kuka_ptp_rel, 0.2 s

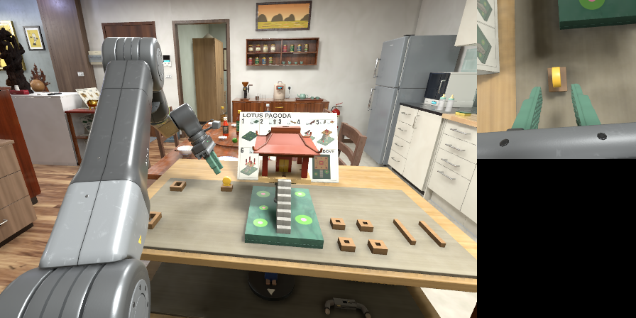R joints -13 60 54 -31 76 -66, 728 -13 957, 0 -51 -86, -100 0 0, 36. Torso joints 473. Base. Camera -97 -183 1299, 93 11 -34, 11 -99 0

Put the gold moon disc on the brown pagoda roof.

PTP_REL {A1 0.10, A2 0.05, A3 0.41, A4 -0.08, A5 -0.44, A6 0.16}
